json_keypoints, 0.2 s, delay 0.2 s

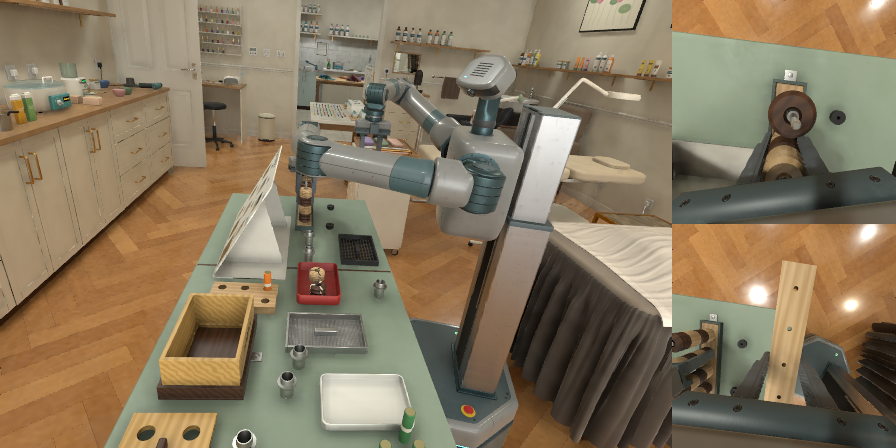R 396 -236 187, 0 0 -100, -97 -26 0, 50. L 606 -107 50, 0 0 -100, -87 -50 0, 40. Base. Camera 276 1200 580, 14 -90 -42, -98 -19 9
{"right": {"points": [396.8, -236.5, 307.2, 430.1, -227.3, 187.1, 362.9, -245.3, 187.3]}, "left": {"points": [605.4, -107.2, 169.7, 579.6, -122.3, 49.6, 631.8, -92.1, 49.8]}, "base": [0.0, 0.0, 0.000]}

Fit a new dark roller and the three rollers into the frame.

{"right": {"points": [396.5, -236.1, 307.8, 425.2, -228.4, 187.7, 367.5, -243.9, 187.8]}, "left": {"points": [605.7, -107.0, 172.6, 573.0, -126.1, 52.5, 639.1, -87.9, 52.7]}}
